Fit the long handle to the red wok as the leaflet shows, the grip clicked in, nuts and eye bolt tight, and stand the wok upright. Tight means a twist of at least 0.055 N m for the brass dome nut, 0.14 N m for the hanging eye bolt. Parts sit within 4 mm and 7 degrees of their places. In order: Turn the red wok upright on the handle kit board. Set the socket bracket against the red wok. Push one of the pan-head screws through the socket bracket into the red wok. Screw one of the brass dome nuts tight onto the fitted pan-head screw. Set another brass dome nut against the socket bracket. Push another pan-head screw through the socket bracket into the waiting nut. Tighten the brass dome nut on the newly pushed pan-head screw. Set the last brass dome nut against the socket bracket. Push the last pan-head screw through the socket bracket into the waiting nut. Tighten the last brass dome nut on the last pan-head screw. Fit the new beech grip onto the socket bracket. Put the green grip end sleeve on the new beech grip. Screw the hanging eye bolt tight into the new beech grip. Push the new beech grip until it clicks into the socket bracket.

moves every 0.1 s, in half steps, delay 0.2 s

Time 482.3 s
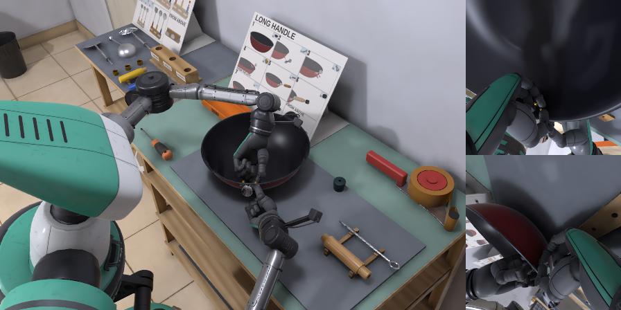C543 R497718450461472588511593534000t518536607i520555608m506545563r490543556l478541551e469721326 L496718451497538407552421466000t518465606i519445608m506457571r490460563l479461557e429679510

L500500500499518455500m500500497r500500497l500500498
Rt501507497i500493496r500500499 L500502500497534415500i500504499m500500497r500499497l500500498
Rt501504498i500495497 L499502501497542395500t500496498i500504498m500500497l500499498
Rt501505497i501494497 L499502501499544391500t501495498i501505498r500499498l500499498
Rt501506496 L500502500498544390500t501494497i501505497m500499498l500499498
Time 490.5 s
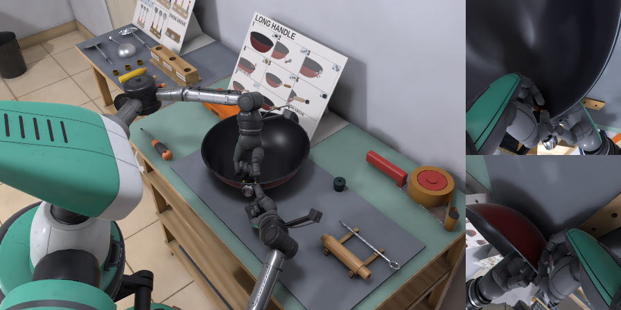C543 R497718450461472588511593534000t518536606i521554609m506545563r490543556l478542550e469722326 L497718452499538407523410463004t518467606i518440607m507457572r490459563l479461558e422684512

L499498499498500504500m500500501l500500501
Lm500500501r500500501
L499500499i499499501r500501501
hold
hold
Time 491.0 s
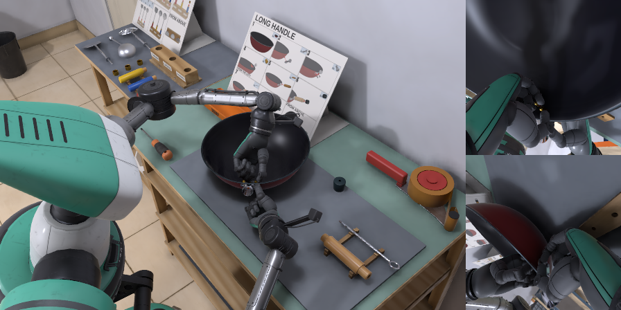C543 R497718450461472588511593534000t519536606i520555609m506545563r490543556l478542550e469722326 L497718451497538408552422466004t518467606i518440607m506457574r490459565l478461559e430685509

Lt500495500i501505500
hold
Li501505500
Lt499503500i500505500
Lt500500498i500502498
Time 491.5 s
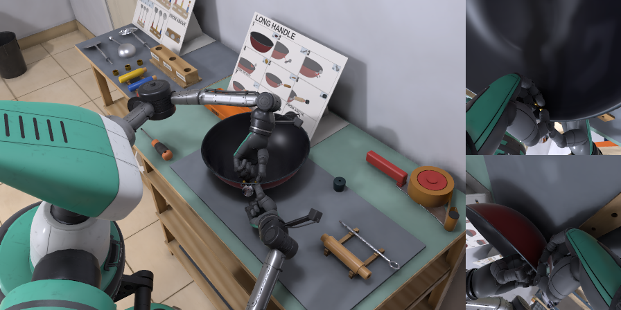C543 R497718450461472588511593534000t519536606i520555609m506545563r490543556l478542550e469722326 L497718451497538407552422466000t518464607i519442608m506457574r490460566l478461559e430685509

Lt500496497i500504497m500500497r500499498l501500498
Lt501495497i501503497r500500497
Lt500498499i500501499m500500497l501499497
Lm500500497r500500497
Lm500500497r500500497l500500498
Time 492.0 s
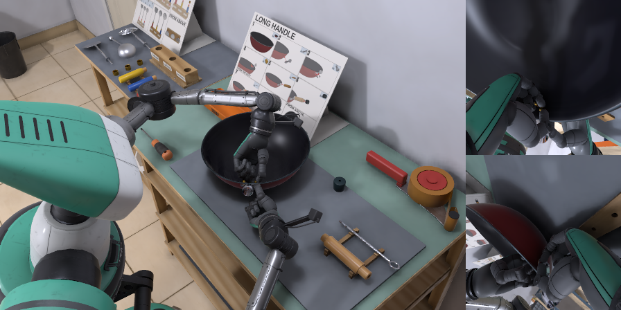C543 R497718450461472588511593534000t519536606i520555609m506545563r490543556l478542550e469722326 L497718451497538407552422466000t518465606i519444607m506457572r490460564l479461558e430685509

L499500499499510476500t500497499i500503499m500500497l500500498
L500500500498526433500m500500497r500499497l500500498
L499500501497540401500t501496499i501504499m500500497l500499498
L499502501499544391500i501504498r500499498l500499498
L500502500498544390500t500495498i501504498m500499498r500499498l500499498
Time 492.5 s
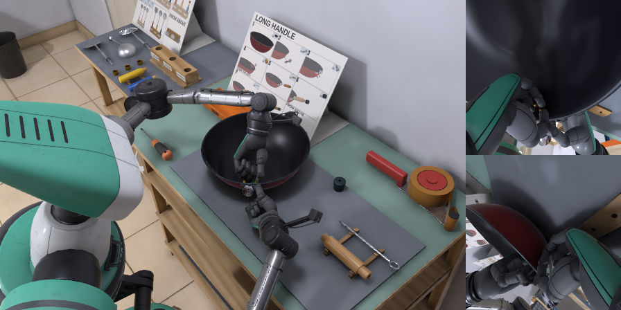C543 R497719450461472588511593534000t519536606i520555609m506545563r490543556l478542550e469722326 L497719451497537407531412464000t518464606i519445607m506457567r490460560l479460554e425685511

L501502499498544390500t500493497i501505498m500499498r500499498
L500500500497540398500t500493496i501505497l500499498
L500500500498534414500t500492496i501506497r500499499
L503502500498530425500t500491496i501507497m500499499r500499499
L503502500499522441500
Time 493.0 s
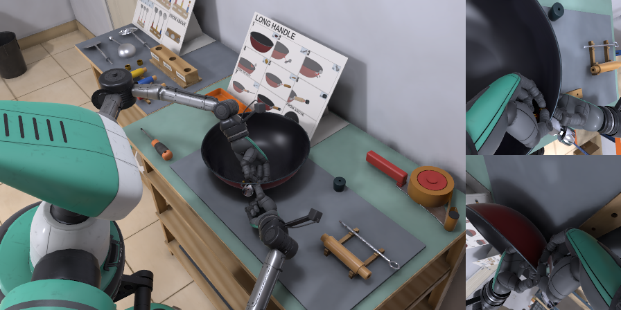C543 R496718450461472588511593534000t519536607i520554608m506545563r490543556l478542550e469722326 L497719451496538407432431475000t518464606i519445607m506456564r490458557l478459552e400678516

L501502501500510467500t500492496
hold
hold
hold
Lt500495497i500503498
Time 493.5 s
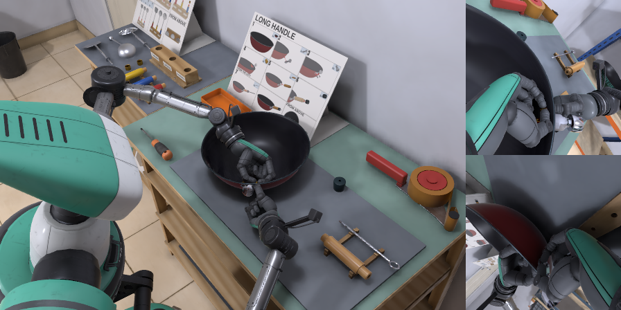C543 R497718450461472588511593534000t519536607i520554608m506545563r490543556l478542550e469722326 L498719451497538408407466489000t519465607i520446608m506455563r490457556l478458551e396676515

Lt500499500i500501500
Lt500501500i500499500
Lt500502500i500498500
Lt500502500i500497500
Lt500503500i500497500
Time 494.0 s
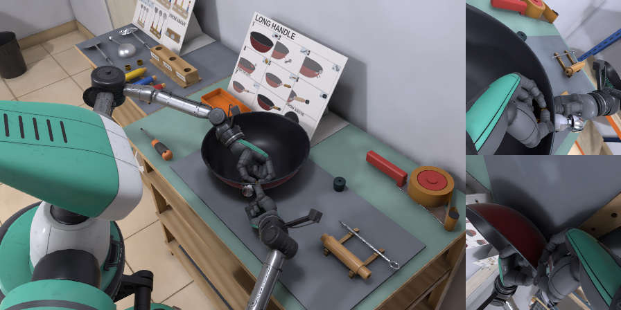C543 R497718450461472588511593534000t519536607i520554608m506545563r490543556l478542550e469722326 L498719451497538408407466489001t519466607i520446608m506455563r490457556l478458551e396676515

Lt499503500i500497500
Li500497500
L499498499498496513500t499502500
L496498498500484541500i500498501
L496500498502474561500t500499500
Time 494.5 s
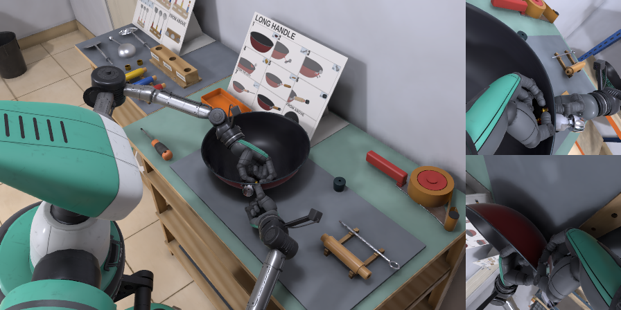C543 R497718450461472588511593534000t519536607i520554608m506545563r490543556l478542550e469722326 L498719451497538408407464488006t519470607i520442607m506455563r490457556l478458551e396676515

L497500500502470575500t500497500
L499498499503464591500
L499496499505458605500e582532497
L499496499505456611500i499498500m500501502r500501501l500501501
L499494499504456609500
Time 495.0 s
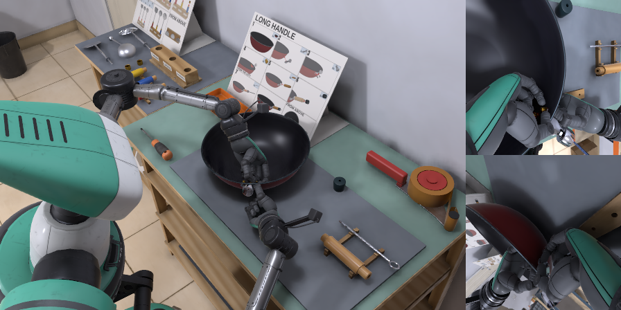C543 R497718450461472588511593534000t520536607i520555608m506545563r490543556l478542550e469722326 L497719451497537407455417468005t518468607i520441608m506455563r490457556l478458551e403679515

L497498497502456610500i499499500m500501505r500501504
L499496499501464595500m500500506r500501503l501501505e586512471
L500496497501482554500t499499500m500500506r500501507l501501504
Lm500500505
Lm500501504l501501503
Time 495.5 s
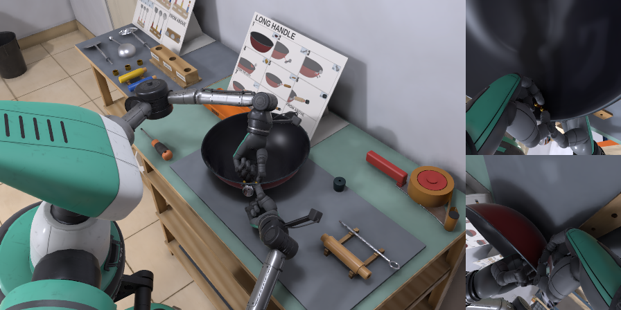C543 R497718450461472588511593534000t520536607i520555608m506545563r490543556l478542550e469722326 L497718451498538407552421466005t518467607i519439608m506456570r490459561l478460555e429685509

Lr500500502
Li499501500
Rt500508496 Lm500500501r500500501l500500502
Lt500496500i500505500
Li501505500
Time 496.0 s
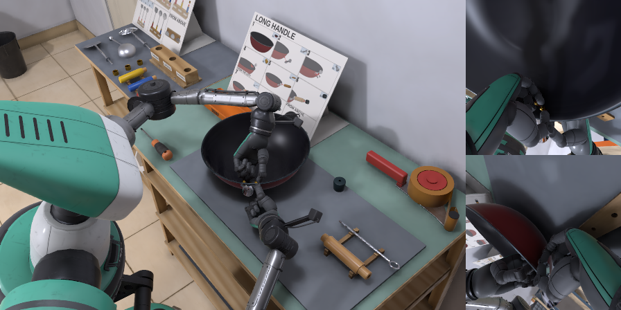C543 R497718450461472588511593534000t520536607i520555608m506545563r490543556l478542550e469722326 L497718451497538407552421466003t518466607i518439608m506457574r490460565l479461558e430685509

Li501506500
Lt500503499i501506499
Lt500501498i500502498
Lt501497497i501503497m500500498r500500498l500500499
Lt501493497i501505496m500500497r500500497l500500497
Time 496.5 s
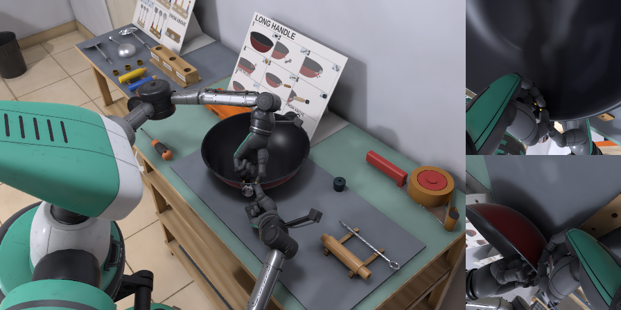C543 R497718450461472588511593534000t519536607i520555608m506545563r490543556l478542550e469722326 L497718451497538407552421466000t517465607i519445609m506457574r490460566l479461559e430685509

Lt501493497i501506496m500500497l501500497
Lt500495498i500505498m500500497r500500497
Lt500497499i500503499m500500497r500500497l501499498
L499500499499512473500m500500497l500500498
L499502499499528429500m500500497r500500497l500500498
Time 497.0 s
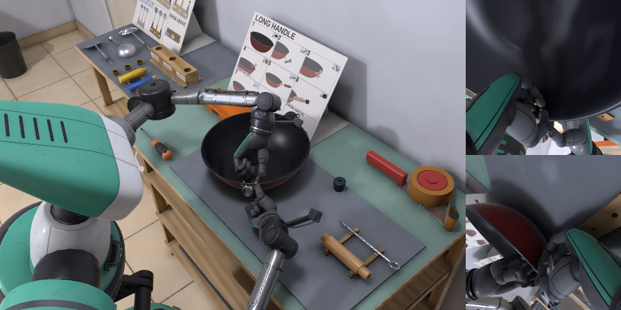C543 R497718450461472588511593534000t518536607i520555609m506545563r490543556l478542550e469722326 L497718451497538407552421466000t517464606i519445608m506457570r490460562l479461556e430685509

L497502500499540400500m500500497r500499498l500499498
L499502501498544390500t501496498i501504498m500500497
L500502500498546390500t501495498r499499498l500499498
L503500500498544390500t501494497i501505497m500499498
L503500500497540401500i501506497m500499498r499499498l500499498
